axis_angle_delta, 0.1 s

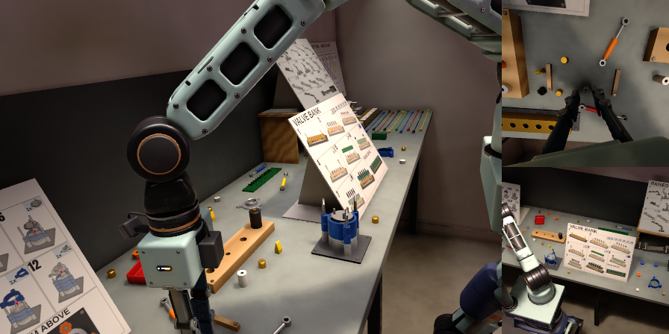R 447 447 46, 0 0 -100, 33 -95 0, 29. Base. Camera 167 706 411, 50 -80 -31, -86 -49 -12

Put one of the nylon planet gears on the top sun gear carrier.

position: 0.0 0.0 -0.2; rotation: 0.09 -0.06 -0.99 0.3
base: 0.0 0.0 0.0
